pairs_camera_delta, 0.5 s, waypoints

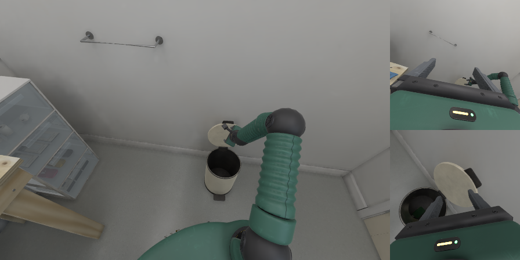R 211 29 1012, -1 -3 100, 47 -88 -2, 76. L -461 138 251, 31 -68 66, 92 6 -38, 110. Base. Head -25 50. Camera 1395, 0 -64 -77

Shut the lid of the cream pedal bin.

R: position x=+2 y=-69 z=-2 rotation rx=-3.4 ry=+2.2 rz=-21.0 grip=-26 | L: position x=+0 y=+0 z=+0 rotation rx=+0.0 ry=+0.0 rz=+0.0 | base forward=+0 left=+0 turn_left=+0.0
